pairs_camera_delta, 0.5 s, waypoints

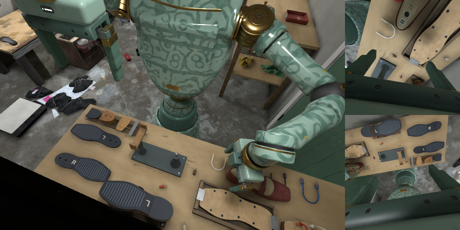R -157 -92 319, -3 59 81, -95 -26 15, 110. L 189 174 547, -16 51 84, -3 85 -52, 110. Base. Camera 1498, 3 -58 -81

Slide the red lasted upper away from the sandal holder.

R: position x=+7 y=+5 z=+5 rotation rx=-0.1 ry=+1.5 rz=-0.8 | L: position x=+84 y=+19 z=+46 rotation rx=-6.6 ry=+16.4 rz=+11.2 | base forward=+0 left=+0 turn_left=+0.0
